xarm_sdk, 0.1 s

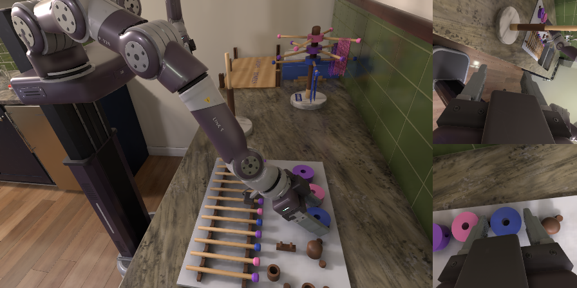R 663 -356 36, 71 0 -71, 0 -100 0, 68. L 258 265 203, 37 -67 -64, 12 -66 75, 66. Base. Camera 537 -739 508, -18 80 -57, 98 14 -11
right.set_servo_cartesian([663.2, -355.7, 36.0, -179.9, -45.2, 0.2])
right.set_gripper_position(614)
left.set_servo_cartesian([257.5, 265.2, 203.4, 130.8, -9.6, 21.2])
left.set_gripper_position(597)
base.move(0.0, 0.0, 0.0)

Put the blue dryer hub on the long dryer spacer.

right.set_servo_cartesian([663.3, -355.3, 36.0, -179.9, -45.1, 0.3])
right.set_gripper_position(460)
base.move(0.1, 0.1, 0.0)
